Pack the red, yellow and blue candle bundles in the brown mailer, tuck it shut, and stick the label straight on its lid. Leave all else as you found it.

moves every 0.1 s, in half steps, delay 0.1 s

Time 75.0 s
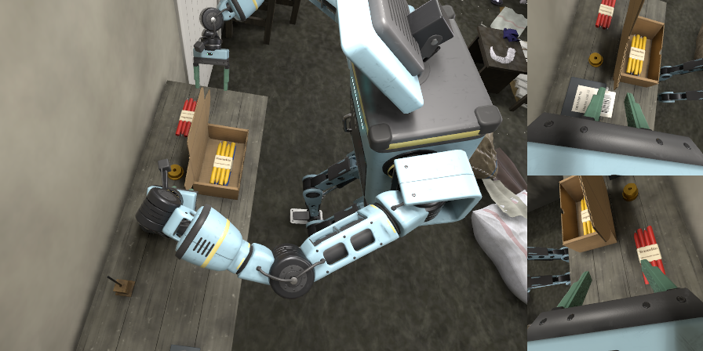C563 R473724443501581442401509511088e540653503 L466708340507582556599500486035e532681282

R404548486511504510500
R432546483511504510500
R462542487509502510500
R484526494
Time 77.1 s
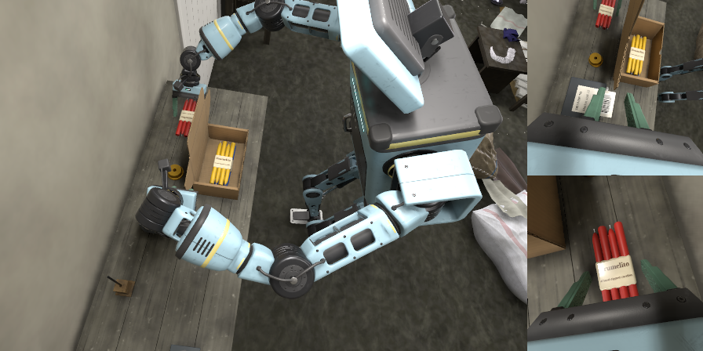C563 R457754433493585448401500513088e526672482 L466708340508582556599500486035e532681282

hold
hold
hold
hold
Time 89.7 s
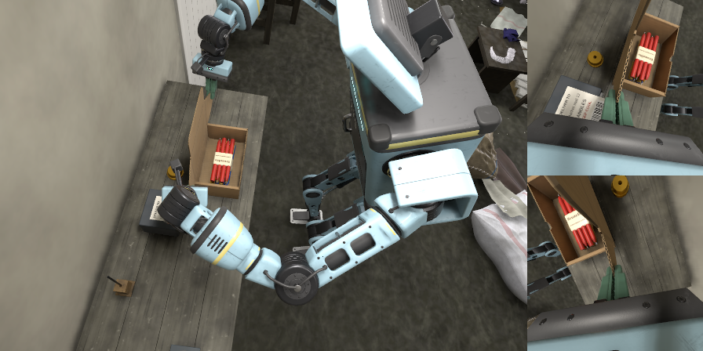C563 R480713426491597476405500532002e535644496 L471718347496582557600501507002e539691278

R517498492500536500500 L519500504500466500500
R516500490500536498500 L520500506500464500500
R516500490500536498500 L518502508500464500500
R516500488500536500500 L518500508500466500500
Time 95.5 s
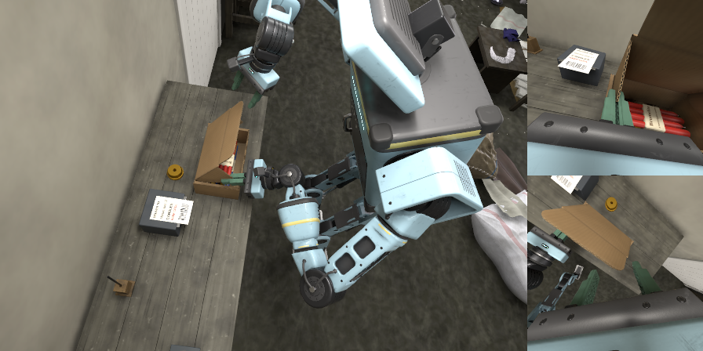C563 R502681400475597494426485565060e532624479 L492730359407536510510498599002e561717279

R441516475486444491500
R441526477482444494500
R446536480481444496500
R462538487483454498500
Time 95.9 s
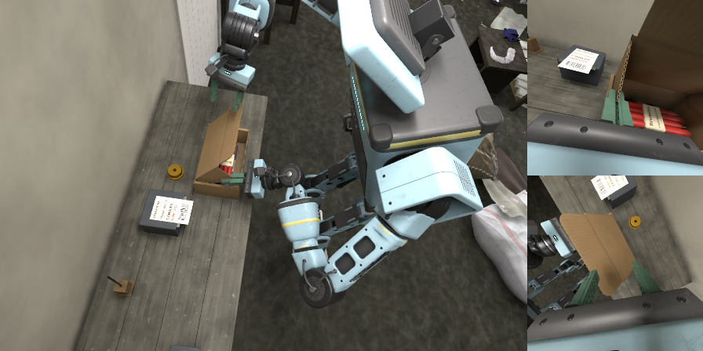C563 R489686395489596473405497530060e527637481 L492730359407536510510498599002e561717279

R482534492489468496500e492534502
R493524496494480499500
hold
R500502500
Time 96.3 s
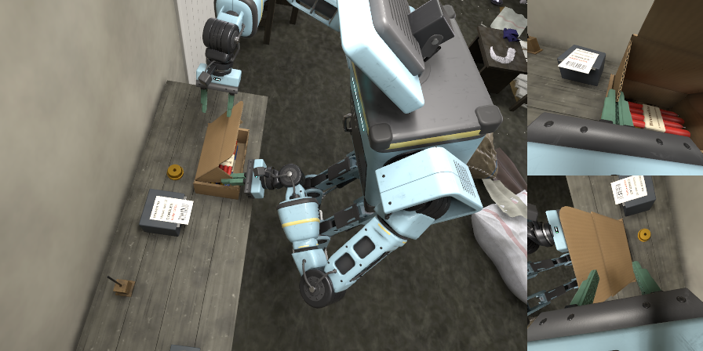C563 R487692394495594467401499514060e526642481 L492730359407536510510498599002e561717279

hold
hold
R514506499500500498500
R526514498
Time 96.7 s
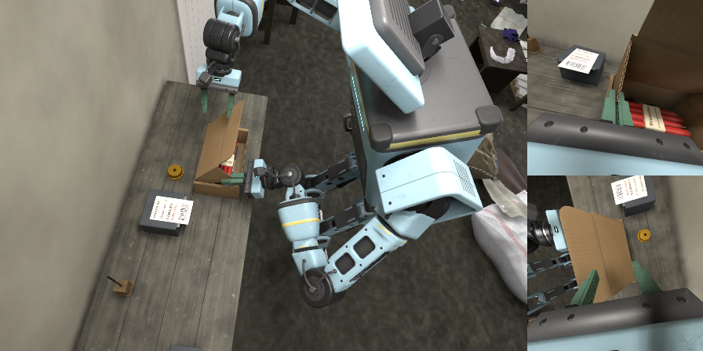C563 R489693393495594466401500514060e526642481 L492730359407536510510498599002e561717279

R533518498498500500500
R533518500
R531520499
R530524497500500502500
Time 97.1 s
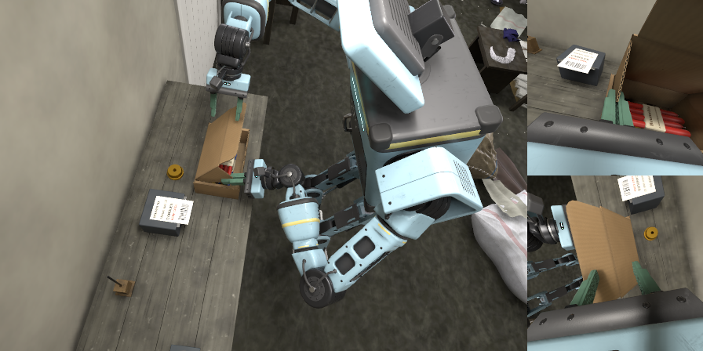C563 R495697393494594466401499514060e527644484 L492730360407536511511498599002e561717279

R526528498
R524534496500500502500
R518538498
R512540497500498502500
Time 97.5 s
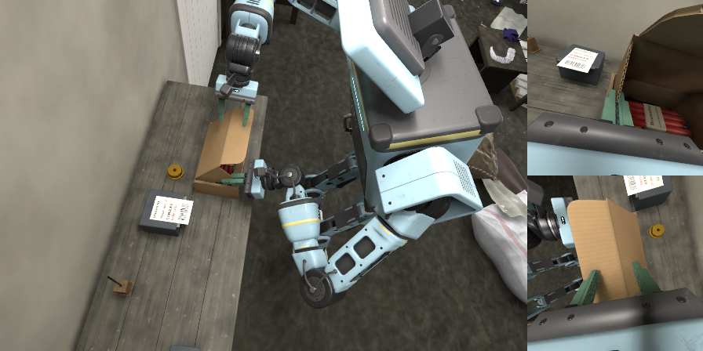C563 R499702393492594466401497514060e528646485 L492730360407536511511498599002e561717278

R508542498503498503500e498508499
R504542499
R498540500500500502500
R490540500501500504500
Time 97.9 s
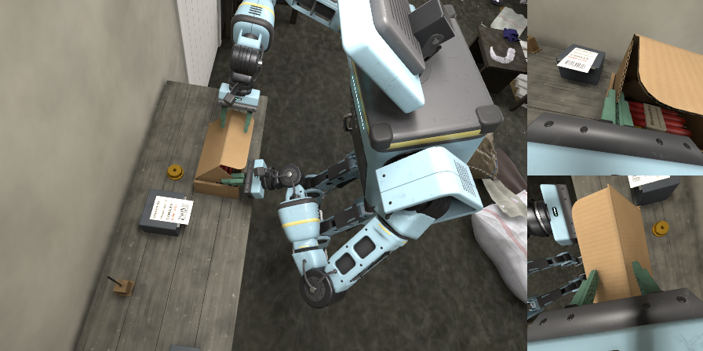C563 R499710393491594466401495514060e527649485 L492730360407536511511498599002e561717279

R484538502501500504500
R480538503501500504500
R477538506
R475532506502500501500
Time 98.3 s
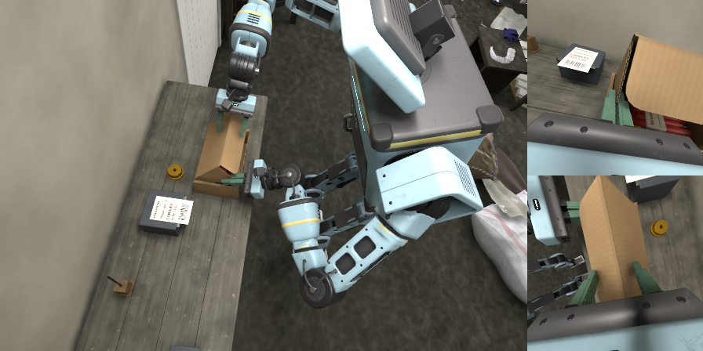C563 R496716393488593466401492514060e526652484 L492730360408537511511498599002e561717279

R482522502
hold
hold
hold
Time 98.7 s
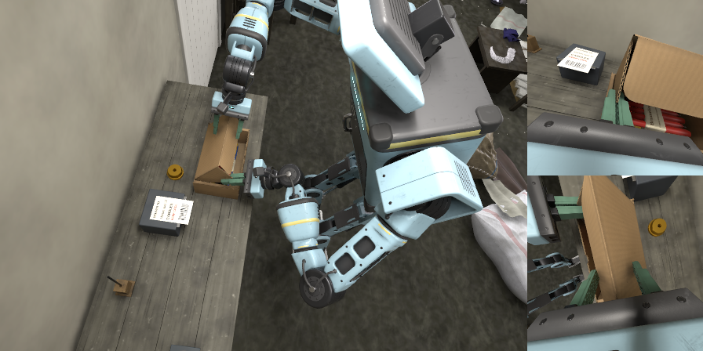C563 R494718393488594467401492514060e526653484 L492730360408537511511498599002e561717279

L502498500500500502518
hold
L500500500
hold
L512498499
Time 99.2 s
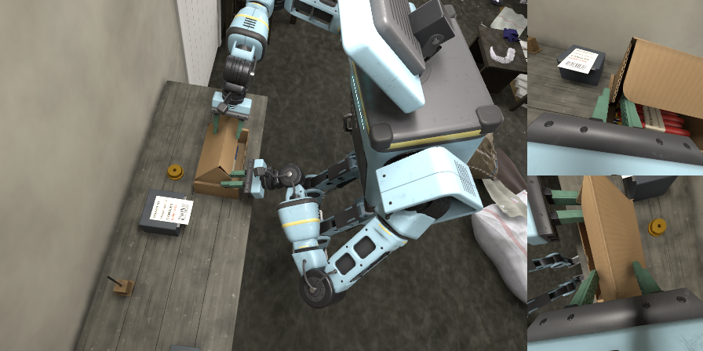C563 R494718393488594467401492514060e526653483 L492730359407536511511498599020e561717279

L534488496
L554480493
L570474491e520510491
R502508501501500506500 L570472491e517510494
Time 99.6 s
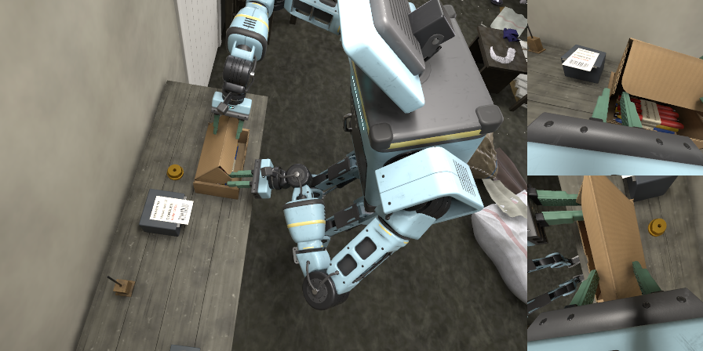C563 R494718393488594467401492514060e526653484 L503725358407536511511498599020e565718277

R511516504501500512500 L558478492e516510496
R515522505502502516500e504498507 L536486496e510506500
R519526504504502516500e502500501 L514494499e505502503
R519528502503500514500e500508500 Le501500504
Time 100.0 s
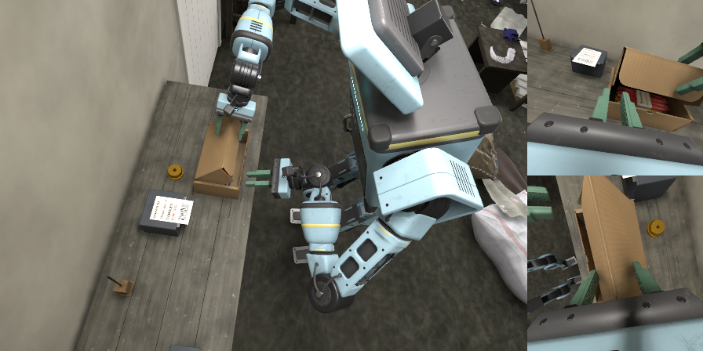C563 R496721393478592468403482514061e526653485 L512722357407536511511498599020e567719276

R516532500502500510500e498514499
R516534500
R516534500501500496500
R516528500500500492500
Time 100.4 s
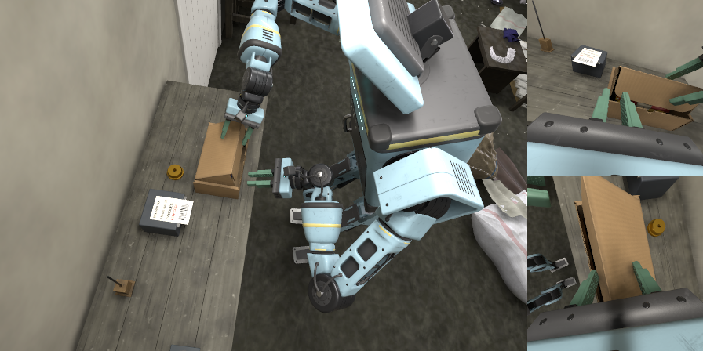C563 R500727393472591469404475513061e526656484 L512722357407536511511498599020e567720276

R523520501
R522512499501502498524
hold
R502504500500500498500
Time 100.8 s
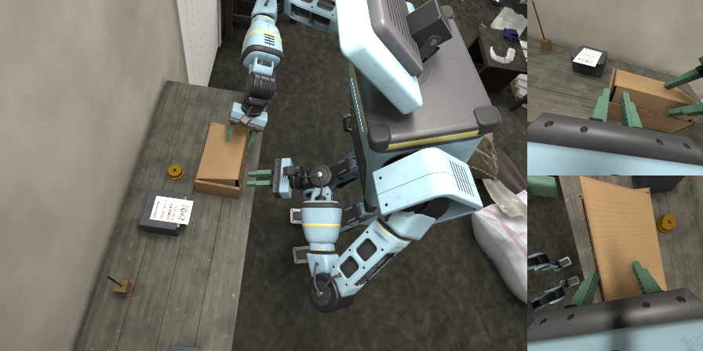C563 R504730393474591469404477514075e526658484 L511722357407536511511498599020e567720276

L500500500
hold
hold
R504510499502502500500 L499502494512496497510
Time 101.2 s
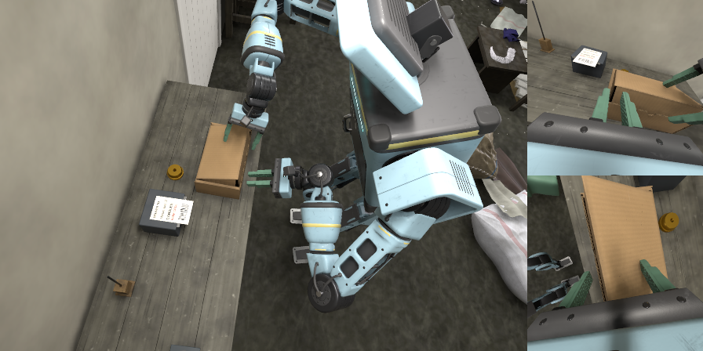C563 R504730393475591469403478514085e526658484 L511722357407536511511498599020e567720276

R508520498502504500500 L492504485525492494500
R509524496500504500500 L480506468539488493500e526484463
R510528498 L469506456549486490500e531474449
R508528498 L460508452555484491500e533474451
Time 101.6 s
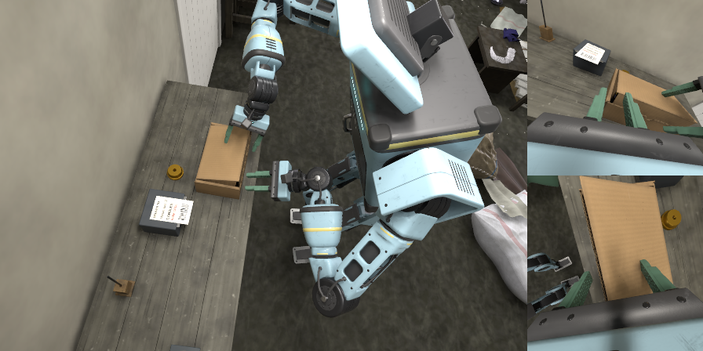C563 R505734392473591470404477516086e526661483 L508723352408538513503476597030e572717269

R508526498 L456510455558482492500e533480459
R506522499 L451510460558482494500e530486470
R504520499 L450512465557482497500e526494481
L448514471555482499500
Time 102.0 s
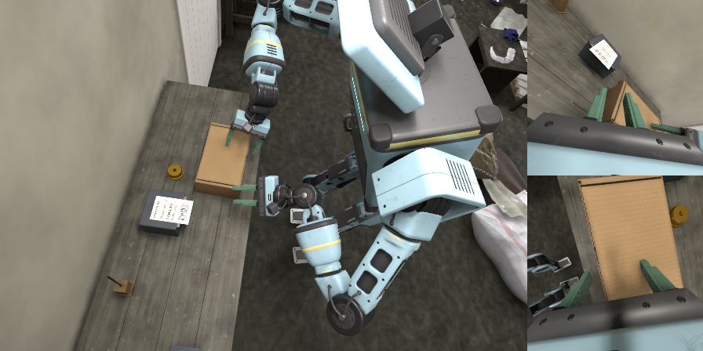C563 R505738392473591470404477516086e525664483 L498725343408536517489437577030e579714263

R504508501501500498500 L446514474558482501500
R504492501 L445516476558482503500
R502474500499500496460 L446520480557482505500e520530524
R488456501497500495460 L449522483555482505500
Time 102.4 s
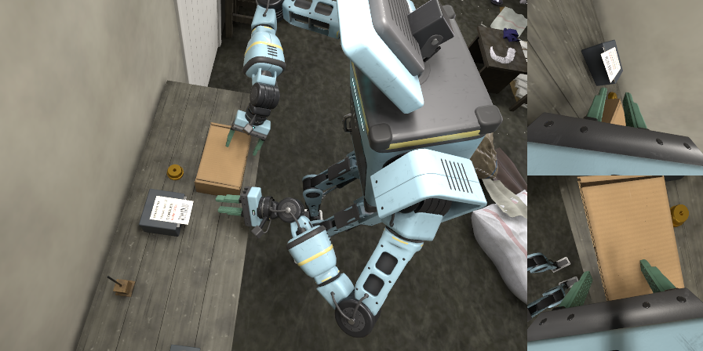C563 R506737392473591470404477516085e525662483 L486729337406528518481411541030e584719266

R472450503494500491460 L452522487551482506500e528550555
R448450504487498487460 L461518491539484507500e532554566
R430454509482498484460 L476514495526488506500e529546561
R424458510481498482463 L489508498513494503500e517526537
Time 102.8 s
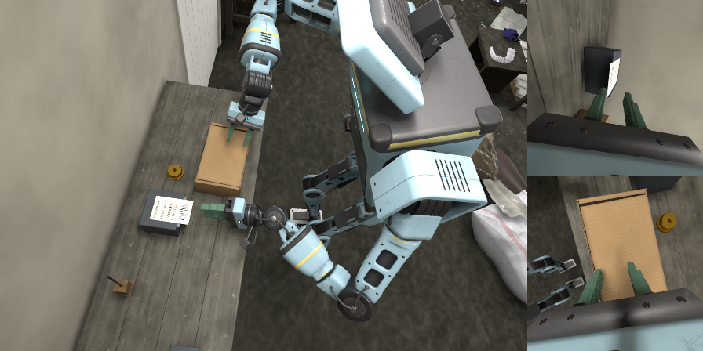C563 R495725393482590462402487517022e527657487 L476733334402518513483402504030e589729278

R428462509482498484500
R444470505485500487500
R464482504490500492500
R484490502
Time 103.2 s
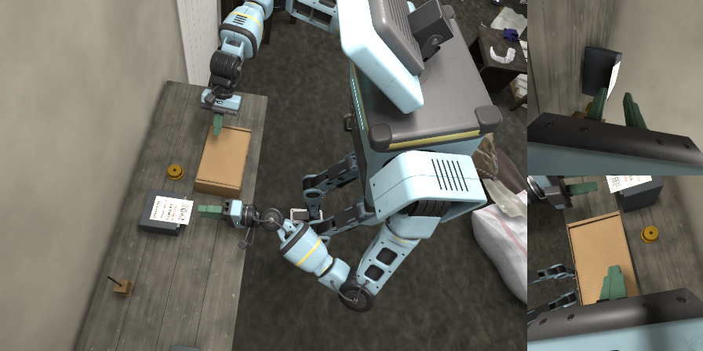C563 R484718394491587452401499517000e528658487 L476734334402517513483401503030e590730279

hold
R500500500500500500500 L500500500
hold
hold
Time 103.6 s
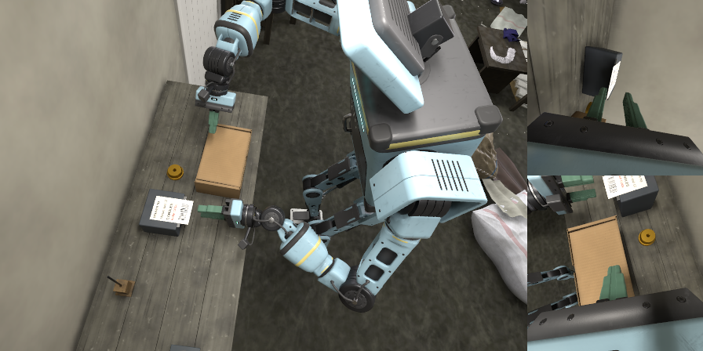C563 R483718395491587451401500517000e528658487 L476734334402517513483401503030e590730279

L482506500e494508518
L467512500e489514533
L463512501500498500500e482510529
L467510502
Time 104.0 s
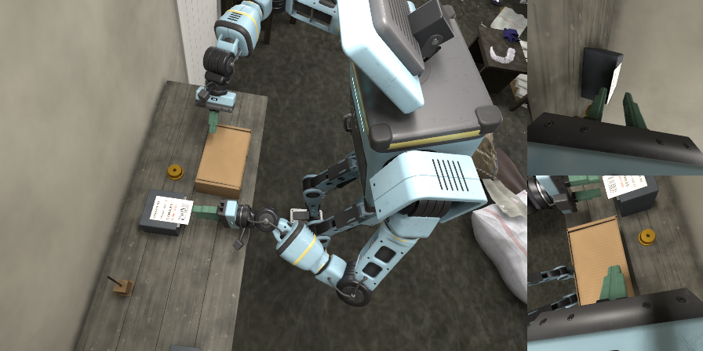C563 R483718395491587451401500517000e528658487 L470735334402517512483401502030e588732284

L470508503
L476506504
L486502501
hold
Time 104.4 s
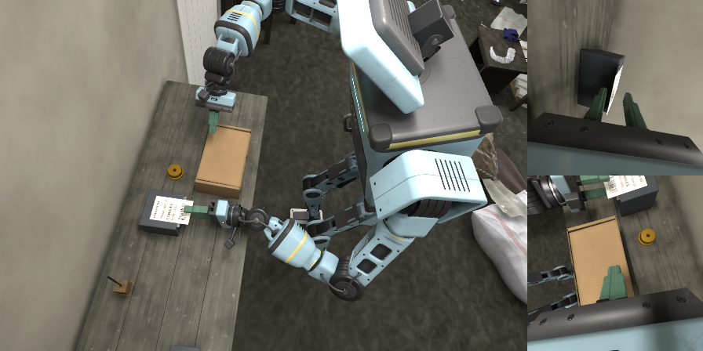C563 R483718395491587451401500517000e528658487 L465737335402517512483401502030e584732287

L500500500
L500500500500500500470
hold
hold
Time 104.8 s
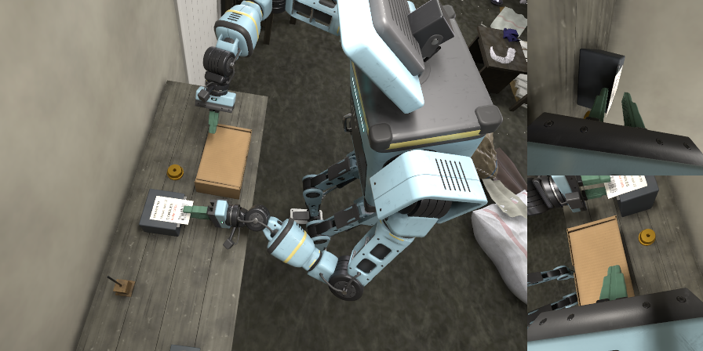C563 R483718395491587451401500517000e528658487 L465737335402517512483401502005e584732287

hold
hold
hold
L504486499
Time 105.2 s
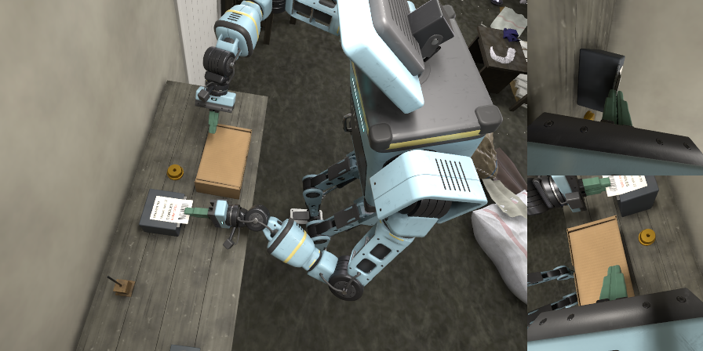C563 R483718395491587451401500517000e528658487 L465737335402517512483401502000e584732287

L508470500
L512462499
L514460499e494488475
L520452497
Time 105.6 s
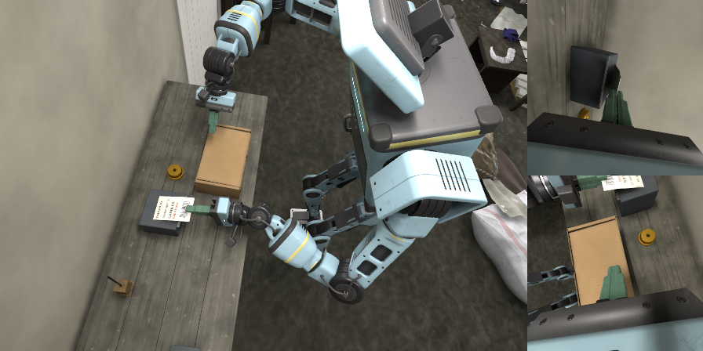C563 R483718395491587451401500517000e528658487 L468729335402517512483401502000e583730283

L525444500
L533446519
L541456544e498504511
L548474571500502498500
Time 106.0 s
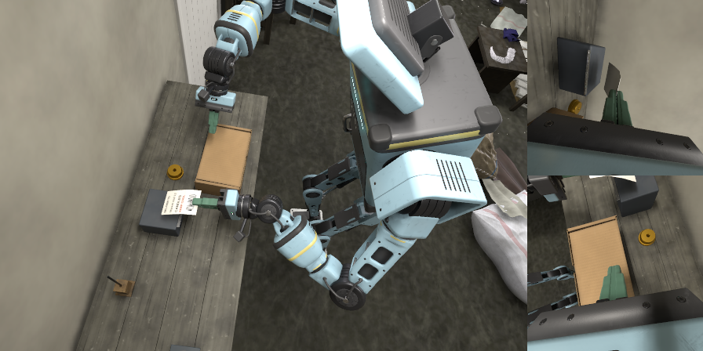C563 R483718395491587451401500517000e528658487 L476717341402517512483401503000e583729281

L552488588
L556500596501502498500e513534571
L555500594e515530570
L557504593500502498500e522526573
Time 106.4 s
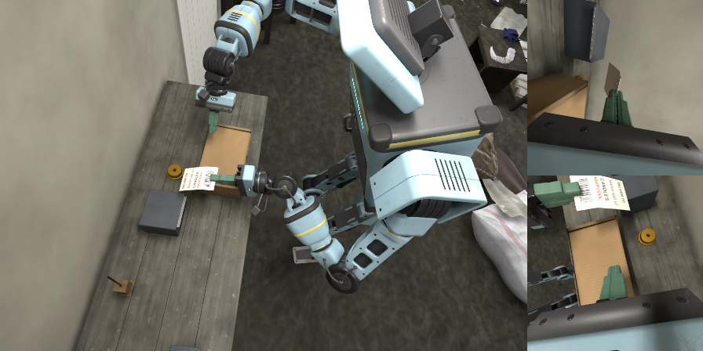C563 R483718395491587451401500517000e528658487 L487717359403519514482402502000e585736295

L561508592e526524574
L561510590500502498500e529520571
L555512585e528514567
L539514569500502500500
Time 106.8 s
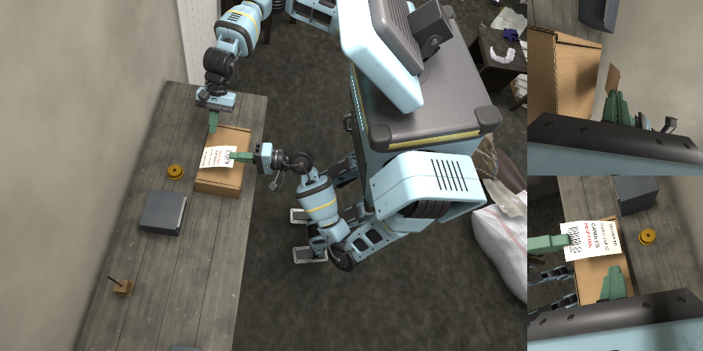C563 R483717395491587451401500517000e528658487 L501719380403520515480402503000e591740311

L521516546
L510512524500502498500
hold
hold
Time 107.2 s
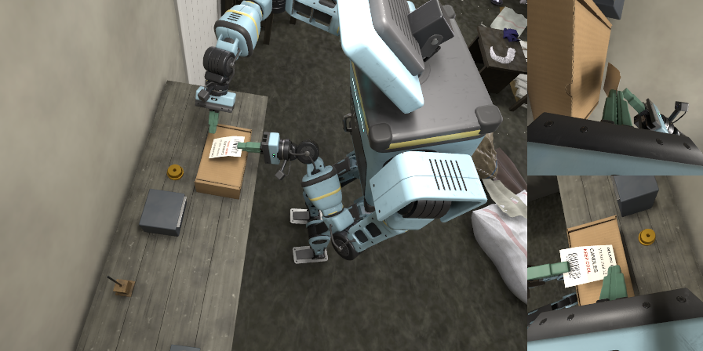C563 R483718395491587451401500517000e528658487 L503721385403521516480402504000e594741316

hold
hold
hold
L498500499
hold
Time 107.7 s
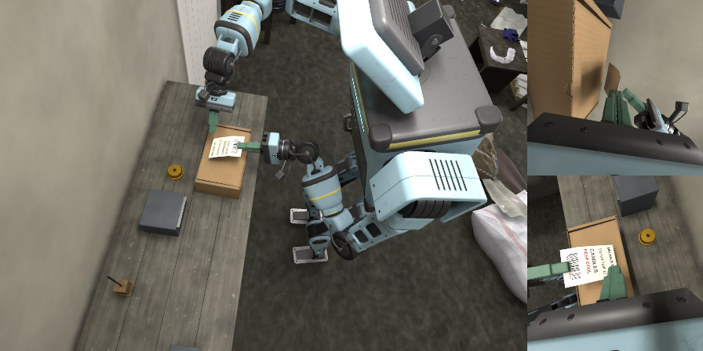C563 R483718395491587451401500517000e528658487 L503721385403521516480402504000e593741316

hold
hold
R501514487 L498514500
R500528473 L498528500500498500500
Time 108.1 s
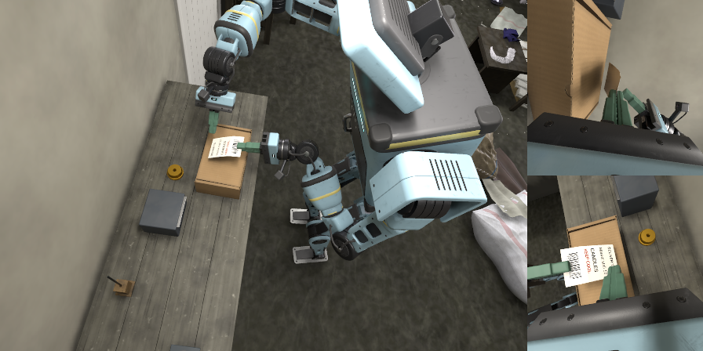C563 R483719394491587451401500517000e527659486 L502722385403521516480402504000e594741316

R500540465 L498532500
R499540463500498500500 L498528500e502500491
R500536473 L500526500
R499532486 L500524500
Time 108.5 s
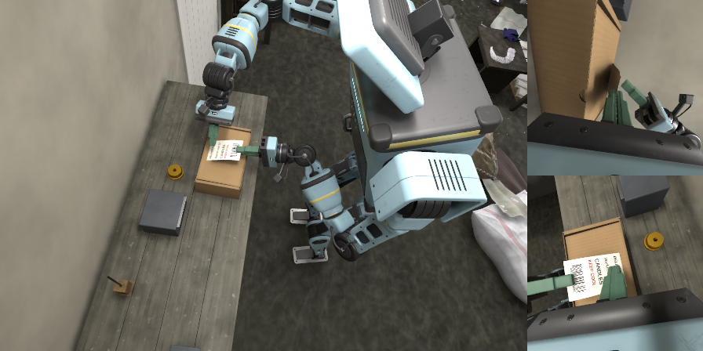C563 R483727387492587451401500516000e524663480 L502728385403521515480402504000e595741315

R501528496 L500514502
R502526500 L500504500
R500526500
R500522500
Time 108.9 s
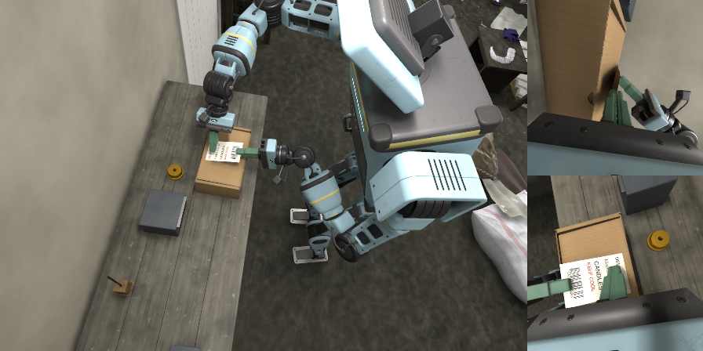C563 R483733386492587451401500516000e524666479 L502730385403521515480402503000e596741314

R500514500
hold
hold
R500506500 L500498500500500500513
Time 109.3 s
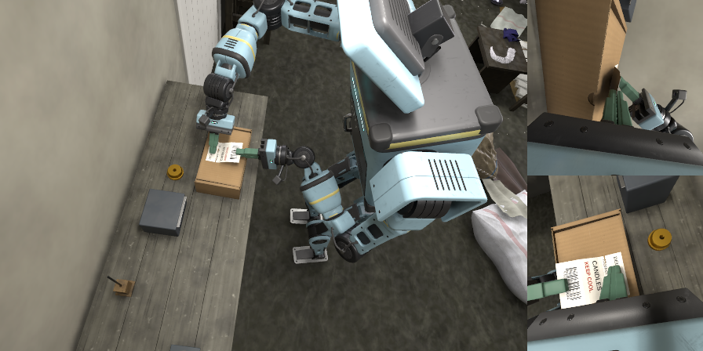C563 R483734386492587451401500516000e524667479 L502731385403521515479402503000e596741314

R500508500
R500510500 Le485498489
Le470496478
Le463494476
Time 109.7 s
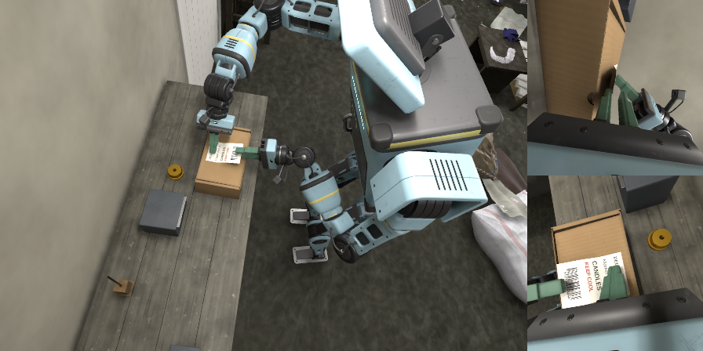C563 R483734386492586450401500516000e524667479 L502730385403521515480402503013e592740312

L510500498
L528494495
L548486493
L557472490
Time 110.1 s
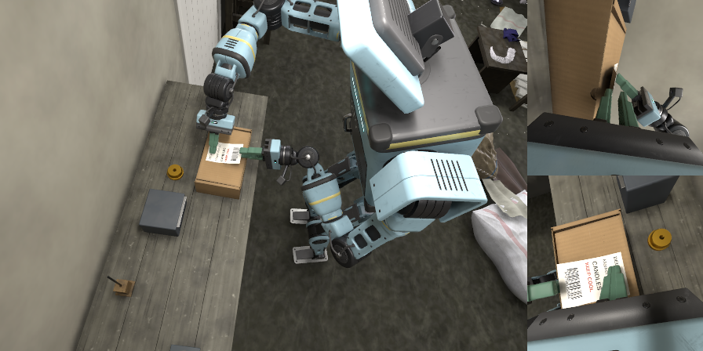C563 R483734386492586450401500516000e524667479 L508729384403521515479402504013e594740310

R500498500e497490497 L562462491
R500482500 L562452491
R521474495 L552454492
R557482490 L537466493e508500498
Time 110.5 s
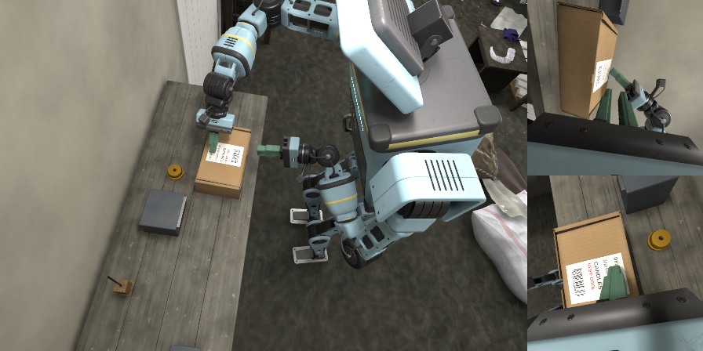C563 R484731385492587451401500516000e524664479 L521719382403521515479402504013e602741310

R560502492500500498500 L522482497e490498492
R528518495
R504524499
R500522500 L498500500
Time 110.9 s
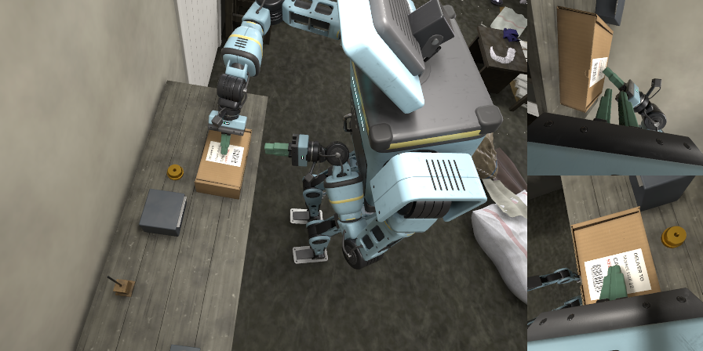C563 R492734384492587451401500516000e525665481 L524717382403521515479402504013e601741309

R500514500
hold
R500496500
R502480500
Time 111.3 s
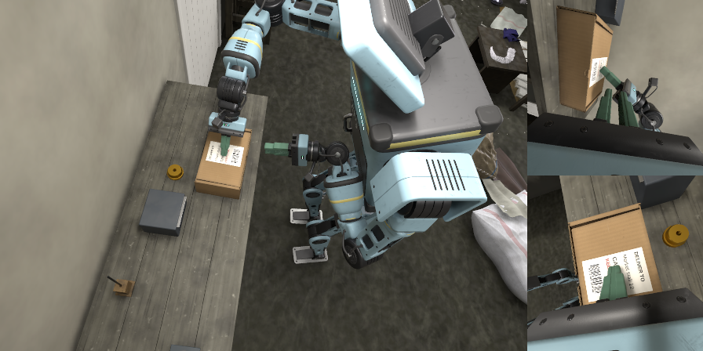C563 R492734384493587451401501516000e525665481 L524717382403521515479402504013e601741309

R521472495
R557484490
R560504492e501492506
R530518497
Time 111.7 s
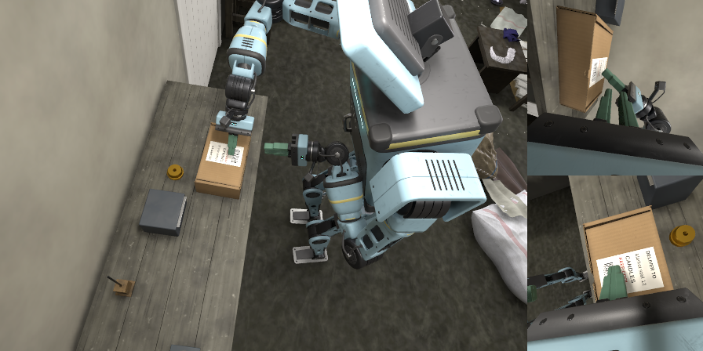C563 R501732383492587451401500516000e525663482 L524717382403521515480402504013e601741309

R504524499
R498522500
R500512500
R502506500
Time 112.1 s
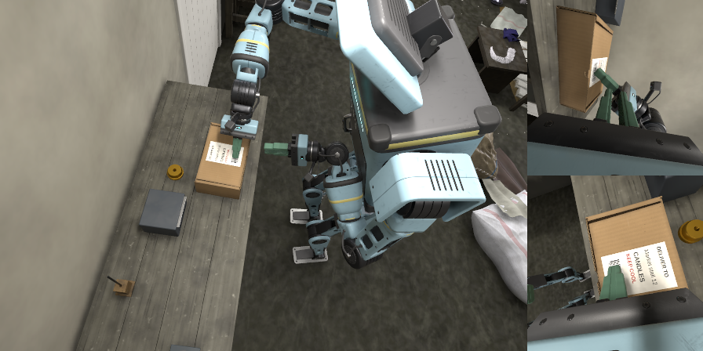C563 R501735383492587451401500516000e525665482 L524717382403521515480402504013e601741309

hold
hold
R502484500 L500502500500500500540
R500464502500500500540 L500500500500500500540
R498452511500500500540 L500500500500500500540
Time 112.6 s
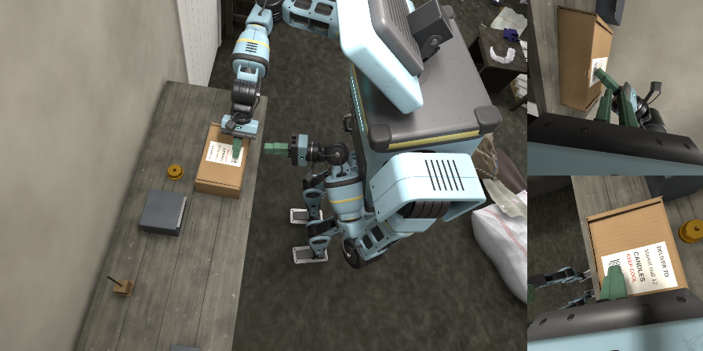C563 R501731383492587451401500516003e525663483 L524717382403521515480402504027e601741309

R502454524500500500540 L500500500500500500533
R503442538500500500540
R502426551500500500528e530456548
R502420553
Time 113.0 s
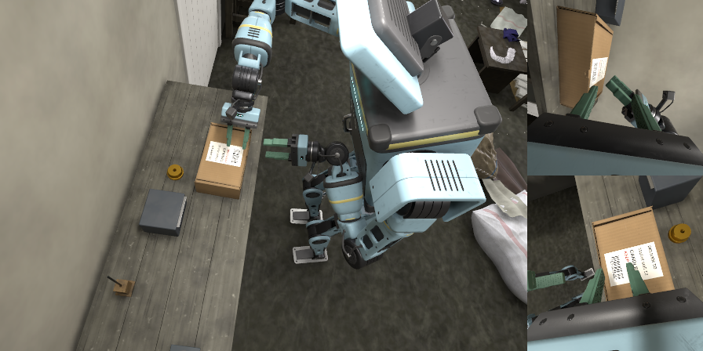C563 R502721389492587451401500516054e530656491 L524717382403521515480402504060e601741309

R504424550
R503442540
R500458527
R501480512
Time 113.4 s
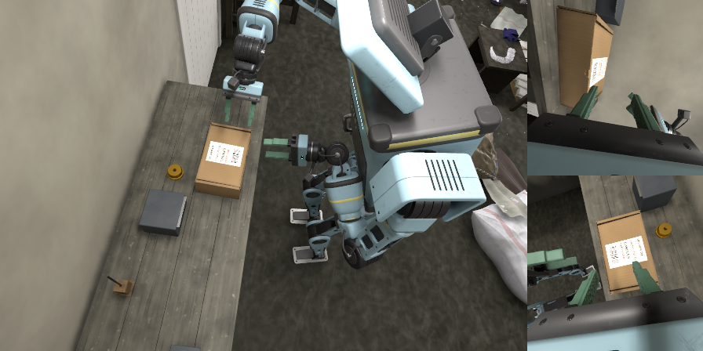C563 R503706399492587451401500516060e536650499 L524717382403521515480402504060e601741309

hold
hold
hold
hold
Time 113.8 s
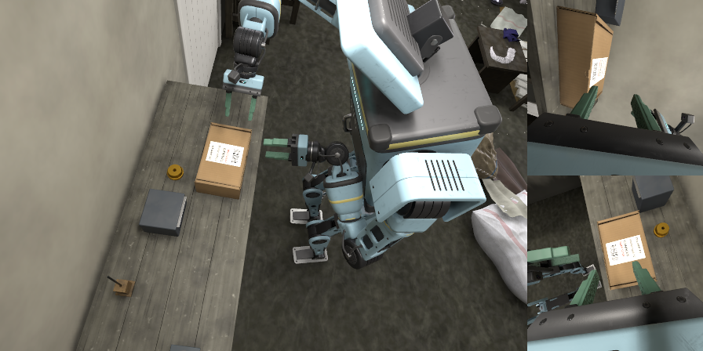C563 R503704400492587451401500516060e537650499 L524717382403521515480402504060e601741309

hold
hold
hold
hold
